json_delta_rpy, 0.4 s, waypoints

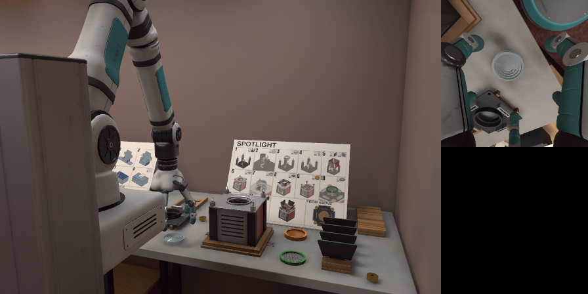R 460 58 883, -1 0 -100, -1 100 0, 133, tips 0 -75 146, 71 -23 146, 44 60 146, -44 60 147, -71 -23 146. Base. Camera -399 -443 1262, 92 36 -17, 36 -93 -1

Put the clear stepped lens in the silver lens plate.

{"arm": {"position": {"x": 13.7, "y": -4.1, "z": -33.8}, "rotation": {"roll": -0.1, "pitch": -0.6, "yaw": 0.0}, "grip": 0.66, "thumb": {"thumb_x": 0.0, "thumb_y": 11.3, "thumb_z": 0.1}, "index": {"index_x": -17.0, "index_y": 6.0, "index_z": 0.0}, "middle": {"middle_x": -10.5, "middle_y": -13.7, "middle_z": 0.0}, "ring": {"ring_x": 10.6, "ring_y": -13.7, "ring_z": 0.0}, "little": {"little_x": 17.0, "little_y": 4.8, "little_z": 0.0}}, "base": {"forward": -0.2, "left": 0.2, "turn_left": 0.0}}
